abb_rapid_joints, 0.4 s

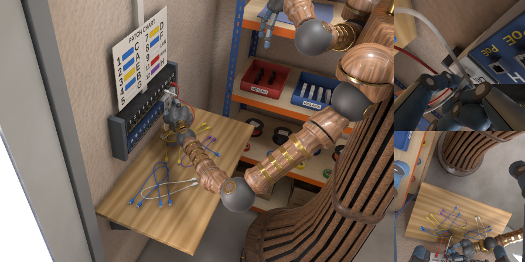R joints -73 104 57 136 -132 -113 -138, 356 -165 592, -20 15 -97, 43 90 5, 195, tips 0 -110 179, 109 0 179, 0 109 179, -109 0 179. L joints 51 54 -105 92 -23 7 -19, 772 -27 215, 53 -83 -16, 84 53 5, 0, tips 0 -21 146, 13 1 180, 0 24 104, -13 0 179. Torso joints 479. Base. Camera 266 1226 1254, 22 -72 -66, -94 -34 5
T_ROB_R: MoveAbsJ [-72.5,103.8,57.2,136.2,-132.0,-112.7,-138.2], vmax, fine, tool0;
T_ROB_R: g_MoveTo 195.4;
T_ROB_R: Set_thumb [0.0,-109.7,178.9];
T_ROB_R: Set_index [109.4,0.0,179.0];
T_ROB_R: Set_middle [0.0,109.5,179.0];
T_ROB_R: Set_ring [-109.4,0.0,179.0];
T_ROB_L: MoveAbsJ [50.8,54.2,-105.5,92.4,-22.6,7.0,-18.7], vmax, fine, tool0;
T_ROB_L: g_MoveTo 0.0;
T_ROB_L: Set_thumb [0.0,-21.1,145.6];
T_ROB_L: Set_index [13.0,1.0,179.6];
T_ROB_L: Set_middle [0.0,24.5,104.5];
T_ROB_L: Set_ring [-12.6,-0.2,179.2];
Set_torso [479.4];
Set_base [0.0,0.0,0.0];

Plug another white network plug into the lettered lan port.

T_ROB_R: Set_thumb [0.0,-109.6,178.9];
T_ROB_R: Set_middle [0.0,109.4,179.0];
T_ROB_L: MoveAbsJ [54.9,44.0,-103.3,95.8,-23.9,-0.7,-20.8], vmax, fine, tool0;
T_ROB_L: Set_thumb [0.0,-25.8,139.5];
T_ROB_L: Set_index [-2.9,0.8,170.7];
T_ROB_L: Set_middle [0.0,25.2,111.0];
T_ROB_L: Set_ring [2.3,0.1,171.1];
